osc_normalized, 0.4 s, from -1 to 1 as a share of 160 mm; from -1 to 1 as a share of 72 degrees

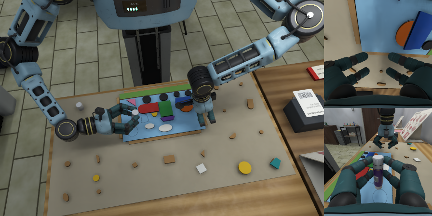R 332 -102 105, -17 97 -17, 99 17 0, 16, tips 19 -16 131, 19 17 130, -19 17 131, -19 -16 130. L 334 153 45, -1 17 -99, -100 -5 0, 36, tips 19 26 110, 19 -26 110, -19 -26 110, -19 25 110. Base. Camera 723 -53 805, -50 7 -86, 17 99 -2

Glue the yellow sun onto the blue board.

[0.006, -0.008, -0.009, 0.004, 0.001, 0.002, 0.98, 0.000, 0.000, 0.000, 0.000, 0.000, 0.000, 0.000, 0.000, 0.000, 0.000, 0.000, 0.000, 0.557, 0.322, 0.009, 0.004, -0.002, 0.119, 0.36, 0.000, 0.000, 0.000, 0.000, 0.000, 0.000, 0.000, 0.000, 0.000, 0.000, 0.000, 0.000, 0.000, 0.000, 0.000]
